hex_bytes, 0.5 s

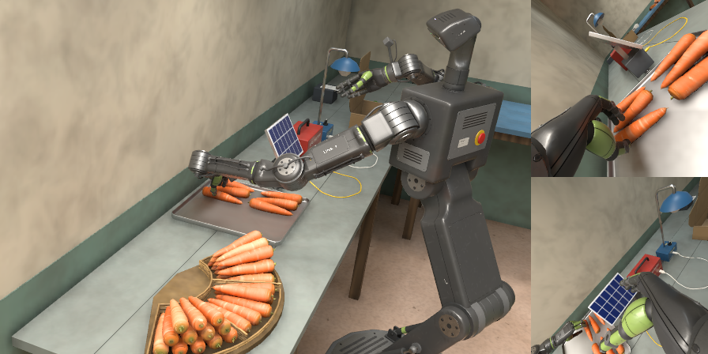R 323 527 1970, -82 49 -30, -21 24 95, 96, tips 15 -12 123, 21 106 124, 4 106 125, -13 107 122, -28 104 102. L -78 863 1818, -2 94 35, -40 32 -86, 34, tips 15 -22 124, 24 -71 126, 6 -71 125, -10 -40 66, -21 -39 59. Base. Camera 915, 4 41 91, 100 -9 0

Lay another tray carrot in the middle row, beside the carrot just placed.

80080580280080080000080080080080080080080080080080080080080080080080E82292C800800800A5A800800800800800800800800800800800800800800800800800800
